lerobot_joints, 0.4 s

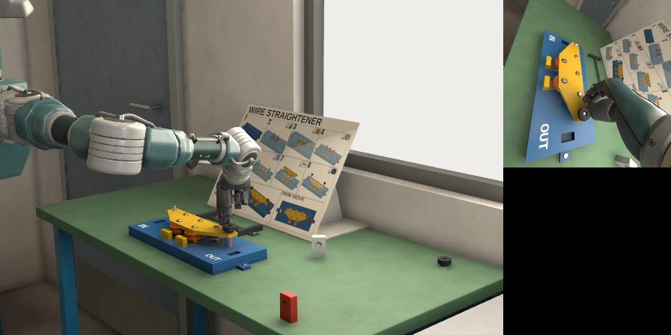R joints 95 100 -106 102 119 -58 -61, 392 -415 83, -1 1 -100, 62 79 0, 0, tips 19 64 115, 23 71 126, 6 60 126, -10 43 55, -22 42 50. Torso joints 665. Base. Camera -767 -1571 602, 71 66 -23, 68 -74 -2
{"j1.pos": 95.3, "j2.pos": 99.5, "j3.pos": -105.9, "j4.pos": 102.4, "j5.pos": 119.4, "j6.pos": -58.3, "j7.pos": -60.7, "grip.pos": 0, "thumb_x.pos": 18.6, "thumb_y.pos": 63.8, "thumb_z.pos": 115.0, "index_x.pos": 23.0, "index_y.pos": 71.5, "index_z.pos": 125.6, "middle_x.pos": 6.0, "middle_y.pos": 59.6, "middle_z.pos": 125.8, "ring_x.pos": -9.8, "ring_y.pos": 42.7, "ring_z.pos": 54.5, "little_x.pos": -22.1, "little_y.pos": 42.5, "little_z.pos": 49.5, "t1.pos": 665.5, "forward.pos": 0.0, "left.pos": 0.0, "turn_left.pos": 0.0}

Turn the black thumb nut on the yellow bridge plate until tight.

{"j1.pos": 96.2, "j2.pos": 100.1, "j3.pos": -102.8, "j4.pos": 102.9, "j5.pos": 118.6, "j6.pos": -61.3, "j7.pos": -58.3, "grip.pos": 39, "thumb_x.pos": 14.8, "thumb_y.pos": 20.3, "thumb_z.pos": 123.0, "index_x.pos": 24.0, "index_y.pos": 74.7, "index_z.pos": 126.9, "middle_x.pos": 6.8, "middle_y.pos": 73.8, "middle_z.pos": 124.6, "ring_x.pos": -10.0, "ring_y.pos": 40.7, "ring_z.pos": 64.5, "little_x.pos": -21.2, "little_y.pos": 39.3, "little_z.pos": 58.6, "t1.pos": 665.6, "forward.pos": -0.1, "left.pos": 0.0, "turn_left.pos": 0.0}
